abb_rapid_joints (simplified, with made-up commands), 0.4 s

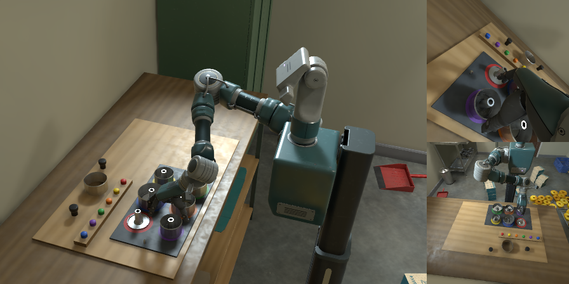R joints 98 17 -111 125 -130 83 -66, 419 68 78, -2 1 -100, 100 4 -1, 96, tips 15 -11 123, 24 106 124, 7 106 125, -10 40 62, -22 40 56. Torso joints 696. Base. Camera 20 1081 1135, 21 -79 -58, -96 -28 4
MoveAbsJ [97.6,16.6,-110.9,125.1,-129.9,83.0,-65.7], v10, fine, tool0;
g_MoveTo 96.0;
Set_thumb [15.1,-10.6,123.4];
Set_index [23.6,106.3,124.1];
Set_middle [6.9,106.2,125.1];
Set_ring [-9.8,40.4,62.5];
Set_little [-22.0,40.0,56.5];
Set_torso [696.3];
Set_base [0.0,0.0,0.0];

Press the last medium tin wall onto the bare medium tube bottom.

MoveAbsJ [99.9,23.3,-110.7,115.0,-126.9,73.4,-80.1], v300, fine, tool0;
g_MoveTo 95.9;
Set_thumb [14.9,-10.1,123.8];
Set_index [23.6,103.3,125.1];
Set_middle [6.7,103.5,125.1];
Set_ring [-9.8,40.4,65.0];
Set_little [-20.9,39.9,58.9];
Set_base [0.0,0.1,0.0];
